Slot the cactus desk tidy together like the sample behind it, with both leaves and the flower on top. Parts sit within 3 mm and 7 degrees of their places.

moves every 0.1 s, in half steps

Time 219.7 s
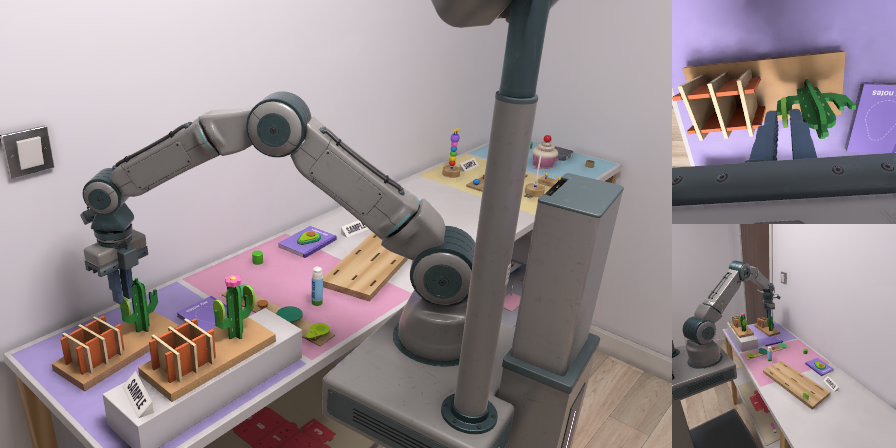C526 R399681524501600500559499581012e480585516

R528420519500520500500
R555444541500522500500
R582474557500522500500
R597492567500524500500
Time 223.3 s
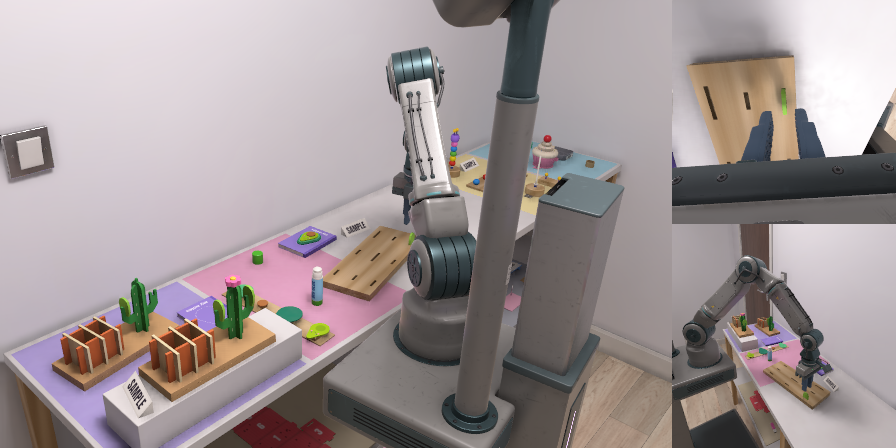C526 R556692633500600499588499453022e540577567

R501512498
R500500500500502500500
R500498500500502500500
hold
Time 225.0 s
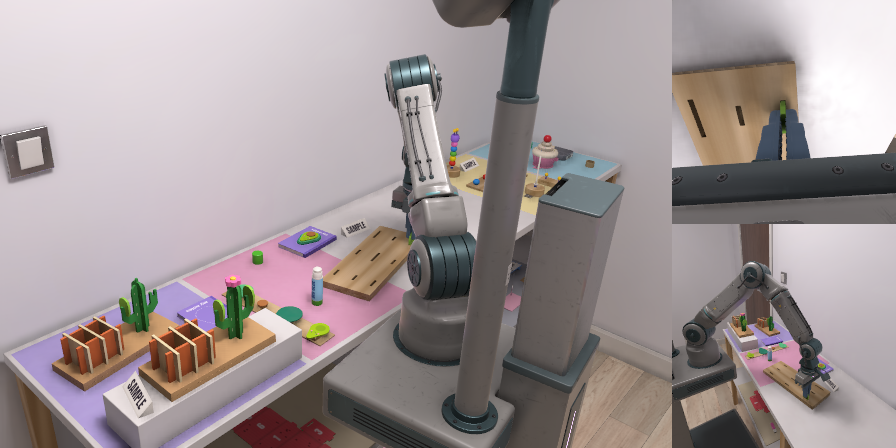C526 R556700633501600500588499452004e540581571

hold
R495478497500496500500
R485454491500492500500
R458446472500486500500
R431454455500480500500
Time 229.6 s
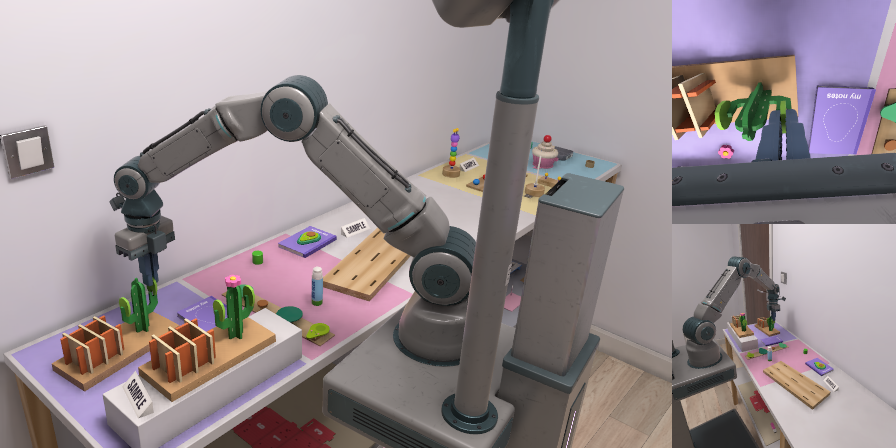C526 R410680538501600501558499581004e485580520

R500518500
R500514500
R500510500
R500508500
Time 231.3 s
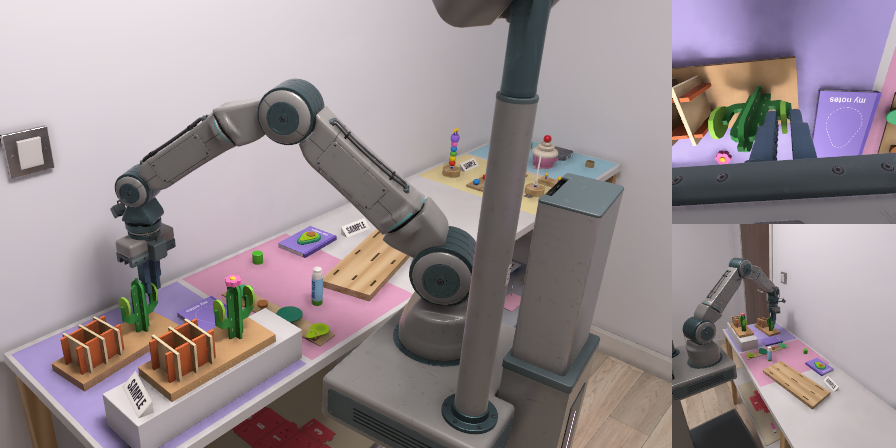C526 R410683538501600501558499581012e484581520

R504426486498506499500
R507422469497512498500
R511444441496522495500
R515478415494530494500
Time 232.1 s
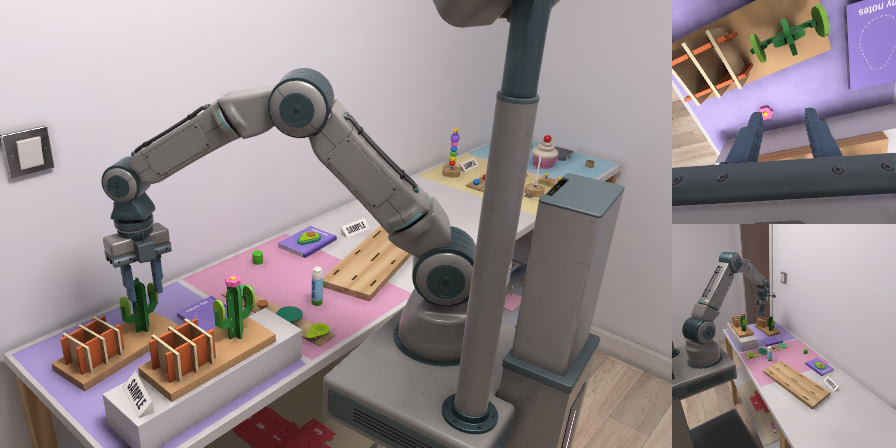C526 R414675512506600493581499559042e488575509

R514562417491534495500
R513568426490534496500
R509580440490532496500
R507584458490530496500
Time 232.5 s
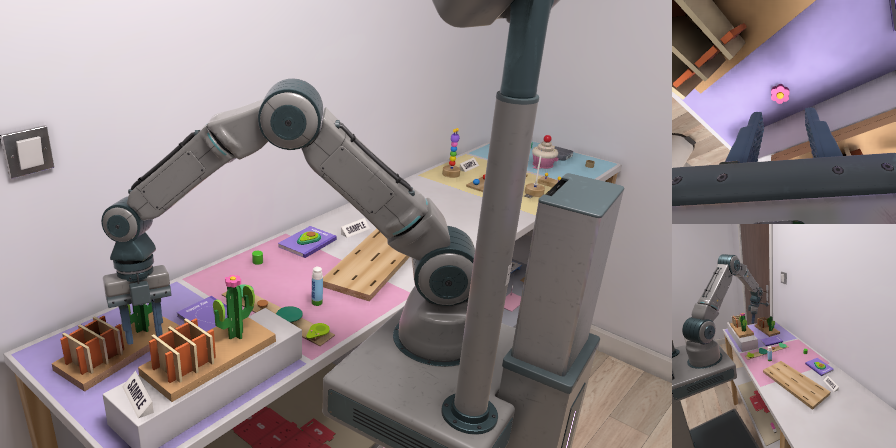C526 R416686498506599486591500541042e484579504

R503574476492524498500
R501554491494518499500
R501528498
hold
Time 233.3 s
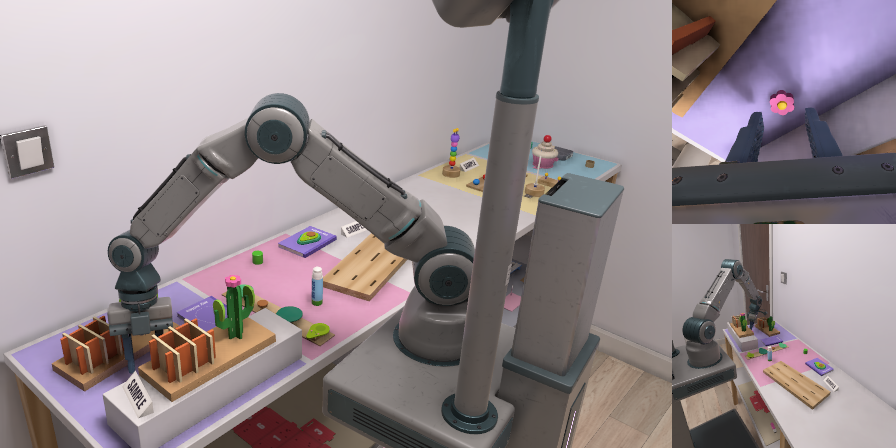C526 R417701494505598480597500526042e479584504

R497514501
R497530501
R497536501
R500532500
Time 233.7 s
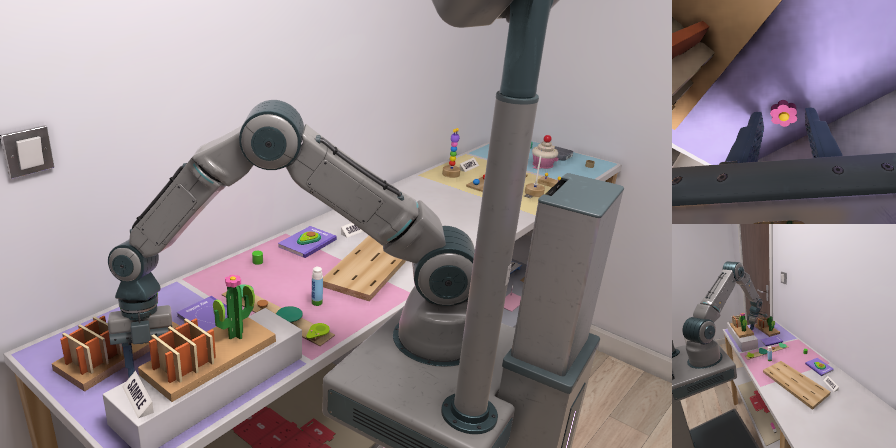C526 R416706494505598480597500526042e477587505

R500518500
hold
hold
R500498500500500500460
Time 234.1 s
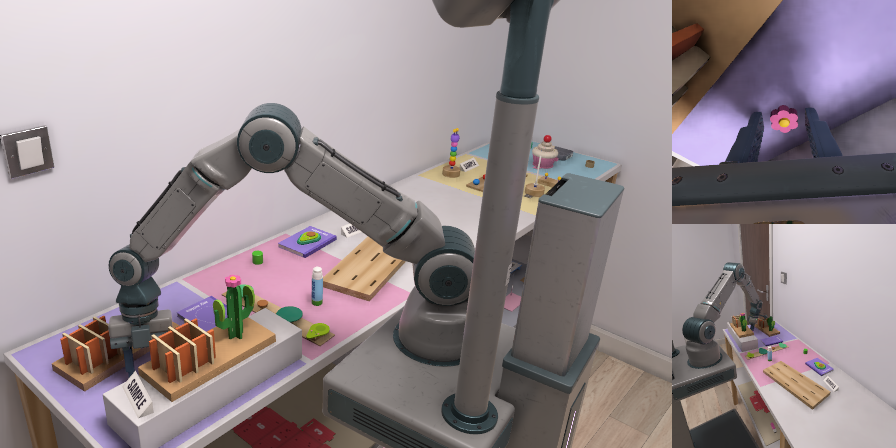C526 R416708494505598480597500526042e476589505

R500500500500500500460
R500500500500500500469
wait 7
R502500501
hold
hold
hold
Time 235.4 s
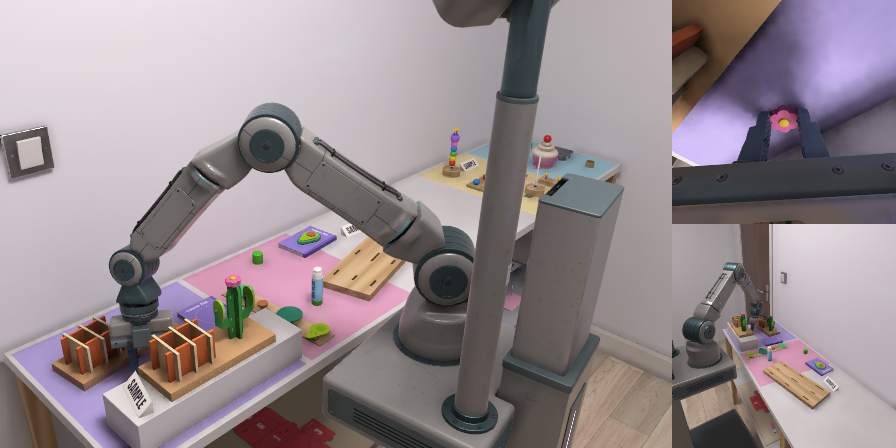C526 R416708494505598480597500526027e476589505

R500476500
R499450502500498500500
R496422510500496500500e530462509
R495410520500494500500
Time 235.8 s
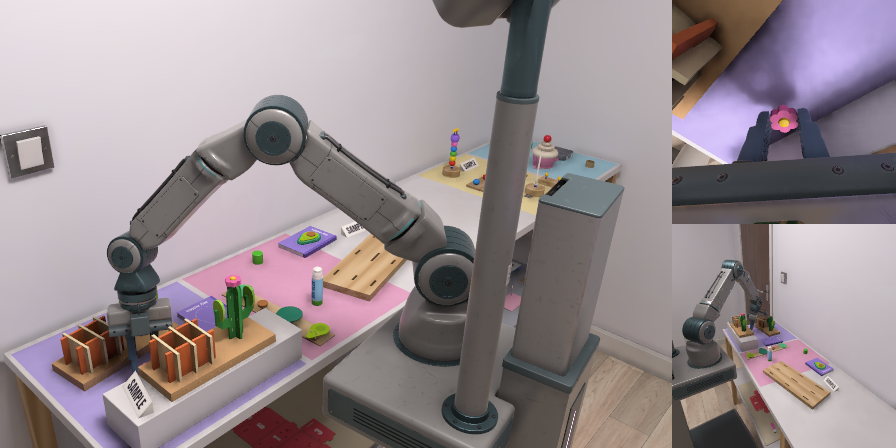C526 R416699494506598480596500527027e479584505

R488406539500492500500
R484412553500490500500
R480422567500490500500
R477428575500492500500
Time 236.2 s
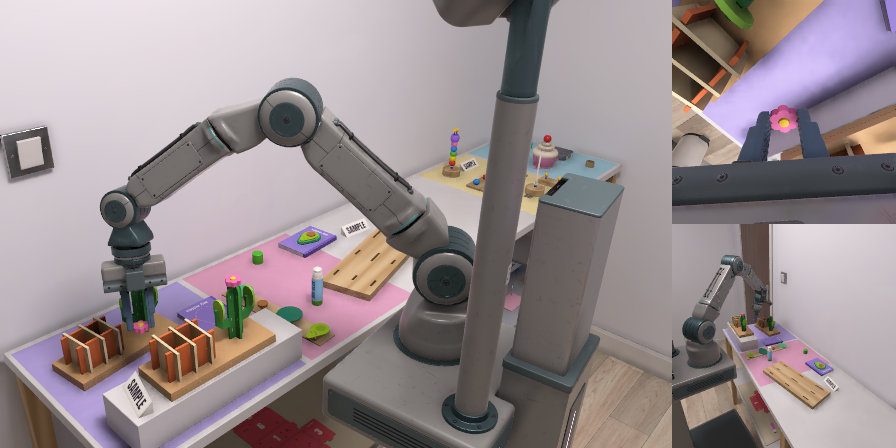C526 R413681504507598481594500533027e485579509

R474434580500492500500
R472442584501492498500
R470454587501492498500
R471468585500492500500
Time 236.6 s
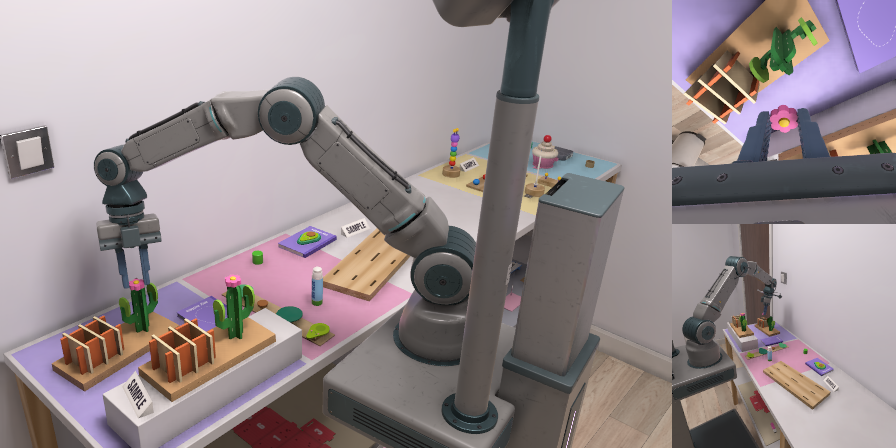C526 R408669521508598481592499538027e484581516

R480496563500494500500
R490520536500496500500
R496524514
R498510503
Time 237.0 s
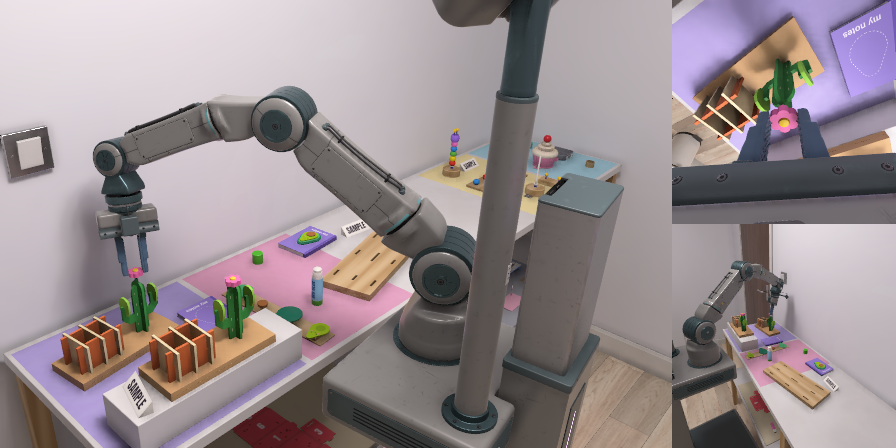C526 R405670530509598481591499541027e481586521

hold
hold
R501506498500498500500
R502512501
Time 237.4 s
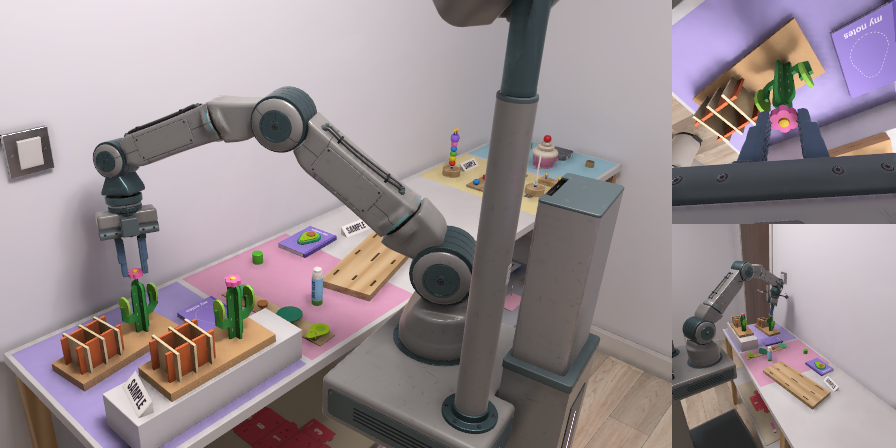C526 R405671530509598482591499541027e481586521

R502514501
R499510502
R500504500
R500502500
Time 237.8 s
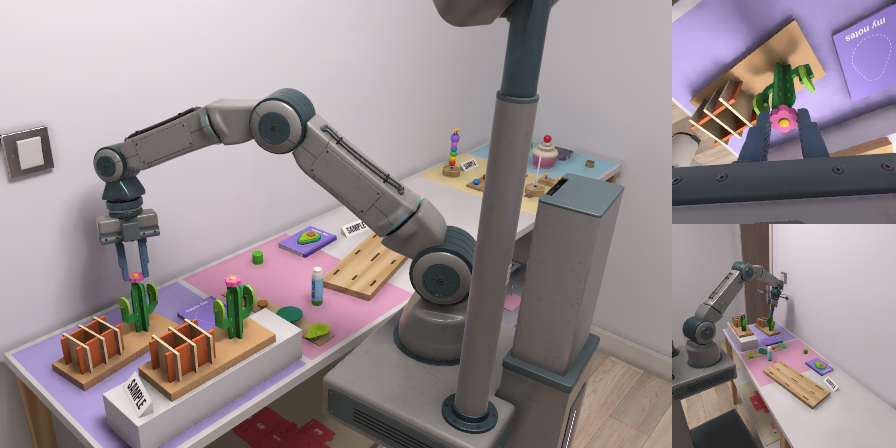C526 R405673530509598482591499542027e480586521

hold
hold
R500502500
R500504500
R500506500
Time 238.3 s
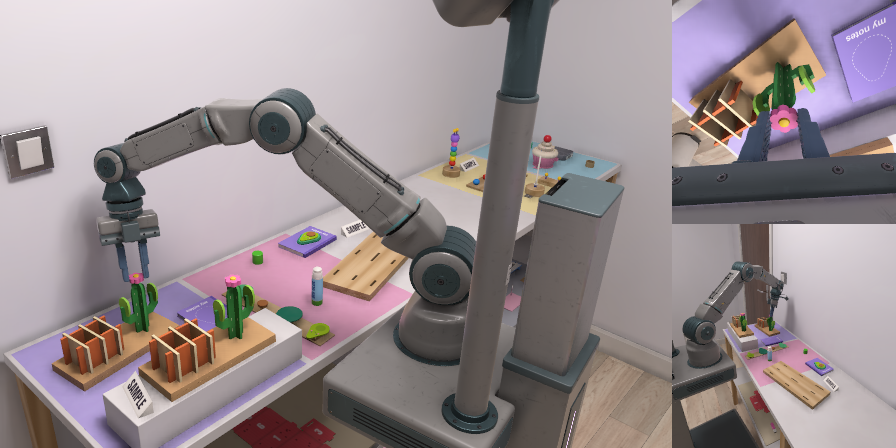C526 R405674530509598482591499542027e480587521

R500506500
hold
hold
R502502501500500500511
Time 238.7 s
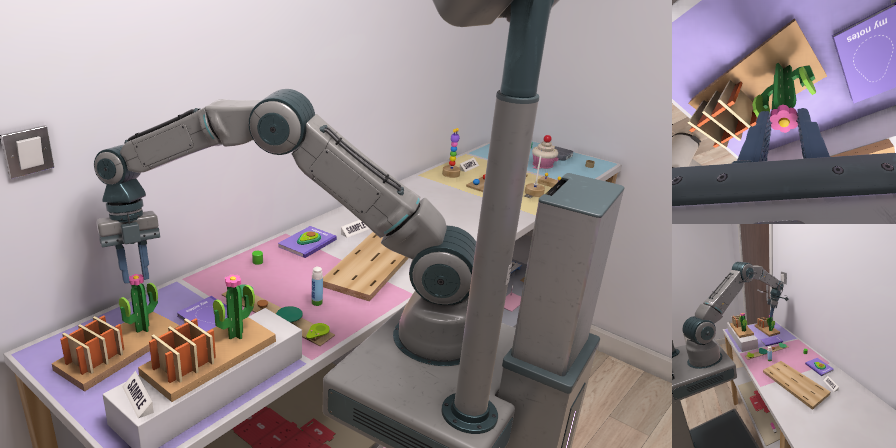C526 R405674530509598482591500542027e480587521

hold
hold
hold
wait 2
R500476500
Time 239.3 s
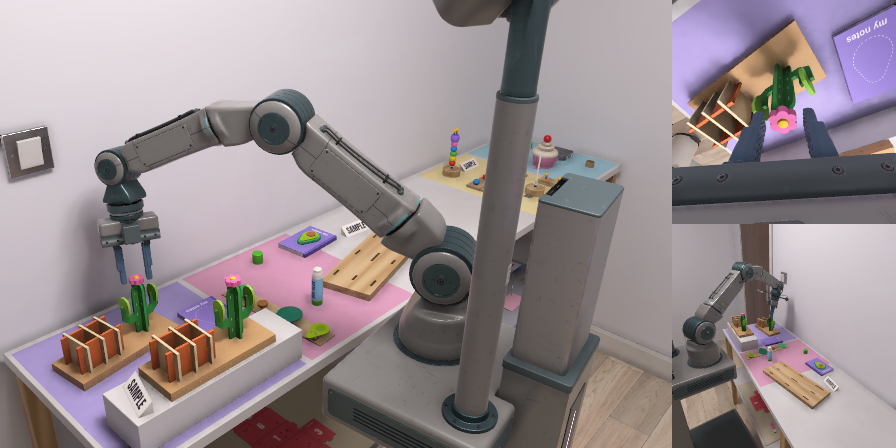C526 R405674530509598482591499542038e480587521

R504454498500500500532
R528436493
R556436490
R579442485
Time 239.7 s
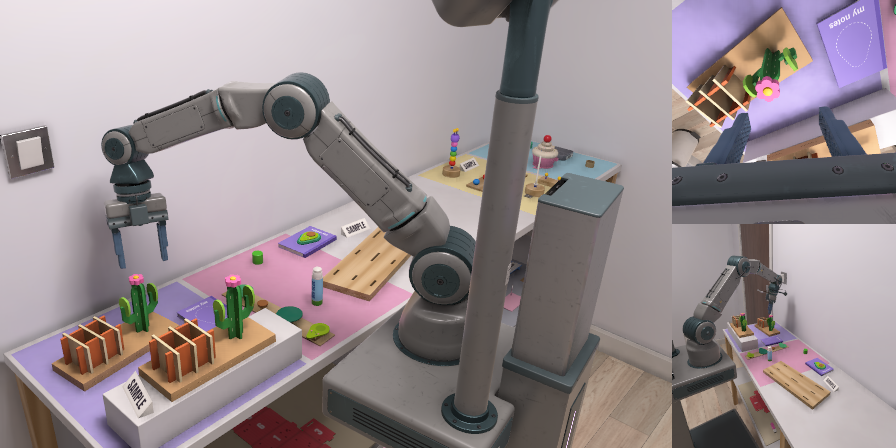C526 R412662529509598482591500542070e486579519

R589454482
R579468483
R559476487
R532488494
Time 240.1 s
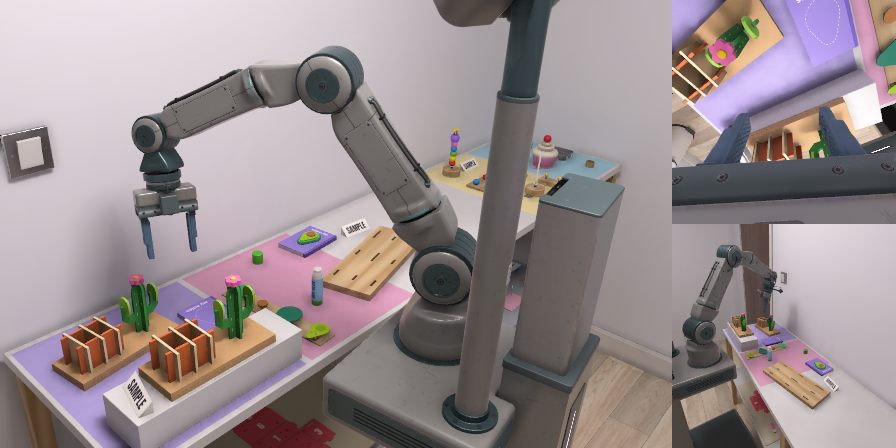C526 R426656526509598482591500542070e500567516

hold
hold
hold
hold
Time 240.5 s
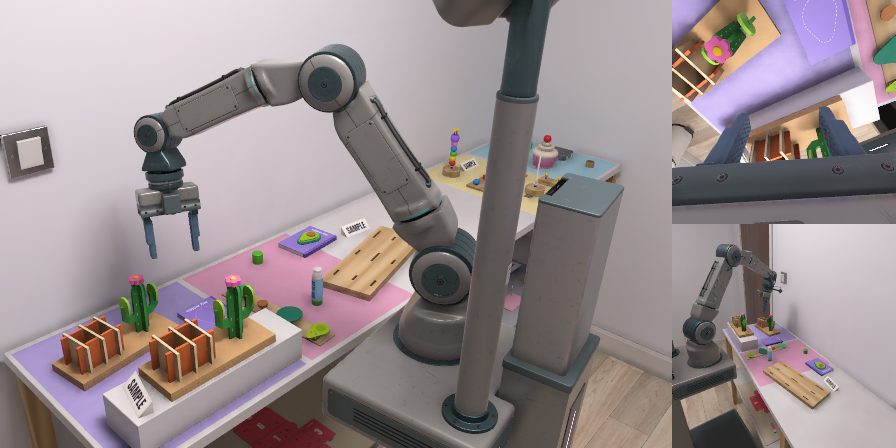C526 R427656526509598481591500542070e501566516

hold
hold
hold
hold
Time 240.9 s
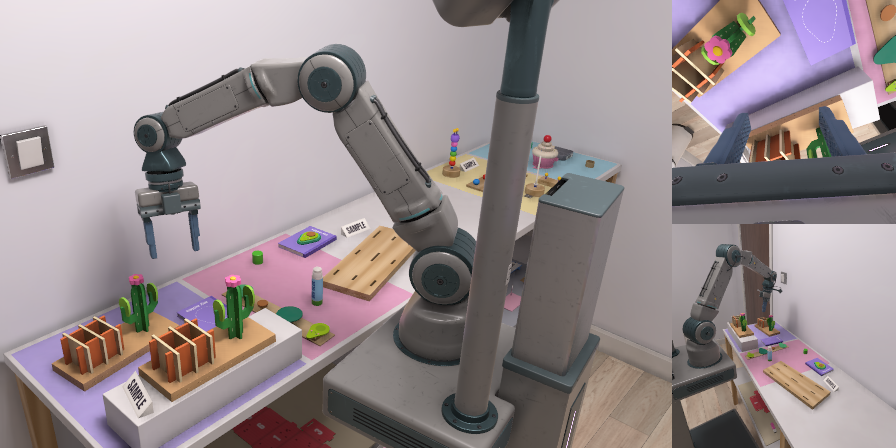C526 R427656526509598481591500542070e501566516

hold
hold
hold
hold
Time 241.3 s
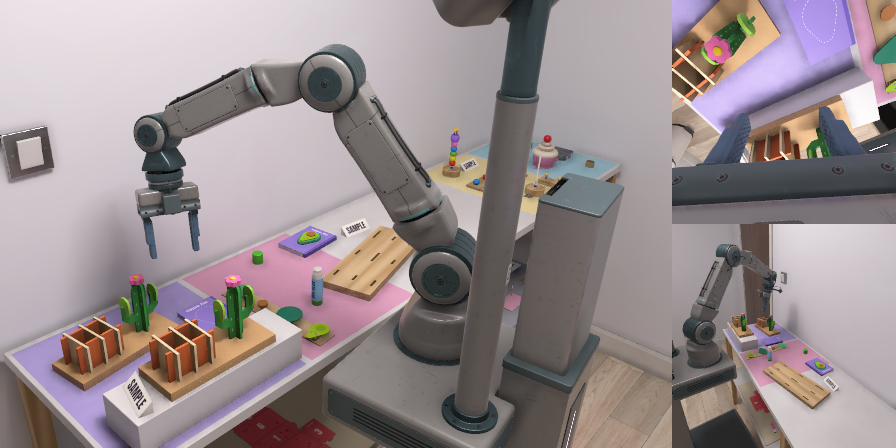C526 R427656526509598481591500542070e501566516

done
